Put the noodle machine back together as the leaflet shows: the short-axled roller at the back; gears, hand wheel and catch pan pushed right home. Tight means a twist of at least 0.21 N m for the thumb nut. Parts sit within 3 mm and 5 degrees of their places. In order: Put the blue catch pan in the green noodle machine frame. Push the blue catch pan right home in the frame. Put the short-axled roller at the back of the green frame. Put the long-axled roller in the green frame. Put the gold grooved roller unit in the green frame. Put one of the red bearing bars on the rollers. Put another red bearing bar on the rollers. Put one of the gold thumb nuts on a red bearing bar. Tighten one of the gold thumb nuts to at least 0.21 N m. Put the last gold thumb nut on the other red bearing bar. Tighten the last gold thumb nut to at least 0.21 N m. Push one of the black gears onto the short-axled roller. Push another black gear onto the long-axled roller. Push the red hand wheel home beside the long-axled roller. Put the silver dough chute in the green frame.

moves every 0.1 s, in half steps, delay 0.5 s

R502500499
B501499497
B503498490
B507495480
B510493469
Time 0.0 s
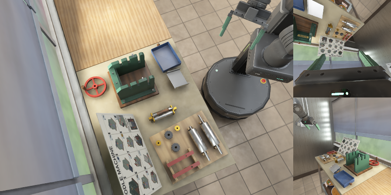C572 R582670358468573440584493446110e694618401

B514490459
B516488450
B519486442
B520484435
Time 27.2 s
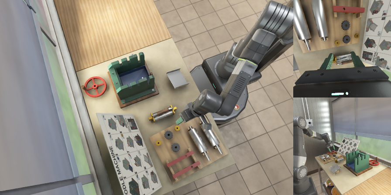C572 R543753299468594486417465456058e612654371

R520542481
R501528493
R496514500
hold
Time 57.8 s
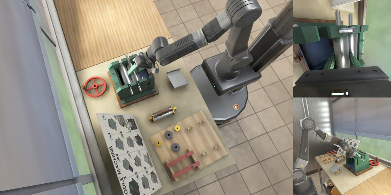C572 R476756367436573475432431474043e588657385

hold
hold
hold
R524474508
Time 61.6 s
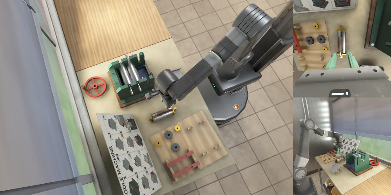C572 R520755322502599485456514589036e593658369

hold
hold
hold
R501500502
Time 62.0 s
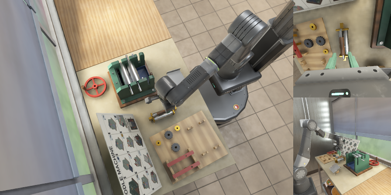C572 R522763319506599486464516592036e590660366

hold
hold
R502498504
hold
R501498502
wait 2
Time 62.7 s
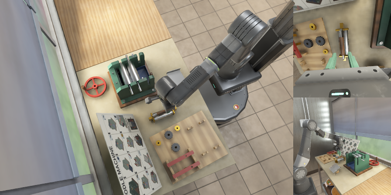C572 R522763319506599486463515592036e590660366

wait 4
R488518493
R474536488
R479540488
R489532492498500501500
R500526496
R502520499
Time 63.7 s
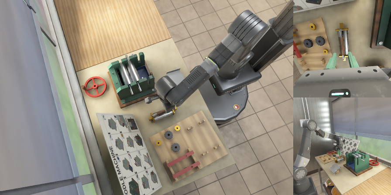C572 R522763319506599486463515592036e590660366

R502510499
hold
hold
R501498502500500500464
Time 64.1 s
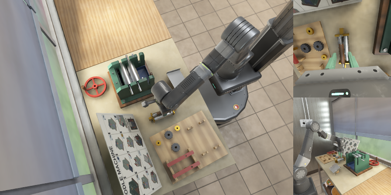C572 R518771316506599486463516592036e584664361

hold
hold
hold
hold
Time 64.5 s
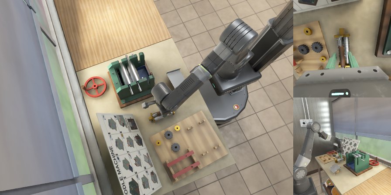C572 R518774316506599485463516592036e583665360

hold
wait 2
R504470503
R504438505500504500500
R508416512499512503500
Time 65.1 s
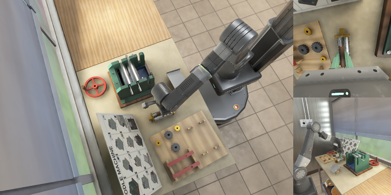C572 R518774316506599485463516592016e583665360

R512412521498520501500
R518410529500528500500
R518408533500534500500
R516410537500538500500
R508412540498538501500
R498416541498538501500
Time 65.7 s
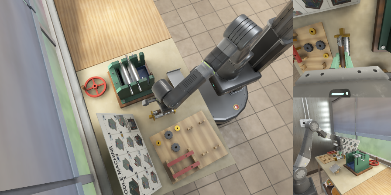C572 R518764317505599485467515593016e588662364

R488418544500536500500
R477422544500536500500
R473424544501536502500
R470432543501534502500
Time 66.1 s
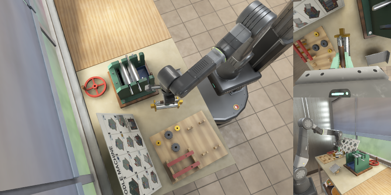C572 R522745324502599485491515598016e598656373

R472442538498530501500
R478456528498522501500
R482466522501516502500
R478462528500520500500
